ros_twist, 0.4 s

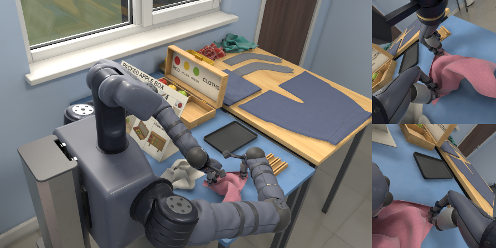R 635 4 15, 0 0 -100, 75 66 0, 0, tips 14 36 125, 23 50 126, 7 50 126, -10 43 56, -22 42 51. L 498 49 16, 1 0 -100, -98 -21 0, 0, tips 14 -38 126, 23 -49 125, 6 -51 126, -10 -43 56, -22 -42 51. Base. Camera -279 -627 1061, 54 59 -60, 77 -63 7

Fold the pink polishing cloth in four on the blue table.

right_twist: {linear: {x: 0.000, y: -0.005, z: 0.069}, angular: {x: 0.00, y: 0.00, z: 0.00}}
right_gripper: {position: 0.000}
right_thumb: {thumb_x: 0.000, thumb_y: 0.000, thumb_z: 0.000}
right_index: {index_x: 0.000, index_y: 0.000, index_z: 0.000}
right_middle: {middle_x: 0.000, middle_y: 0.000, middle_z: 0.000}
right_ring: {ring_x: 0.000, ring_y: 0.000, ring_z: 0.000}
right_little: {little_x: 0.000, little_y: 0.000, little_z: 0.000}
left_twist: {linear: {x: 0.003, y: 0.002, z: 0.068}, angular: {x: 0.00, y: 0.00, z: -0.02}}
left_gripper: {position: 0.000}
left_thumb: {thumb_x: 0.000, thumb_y: 0.000, thumb_z: 0.000}
left_index: {index_x: 0.000, index_y: 0.000, index_z: 0.000}
left_middle: {middle_x: 0.000, middle_y: 0.000, middle_z: 0.000}
left_ring: {ring_x: 0.000, ring_y: 0.000, ring_z: 0.000}
left_little: {little_x: 0.000, little_y: 0.000, little_z: 0.000}
cmd_vel: {linear: {x: 0.000, y: 0.000}, angular: {z: 0.000}}
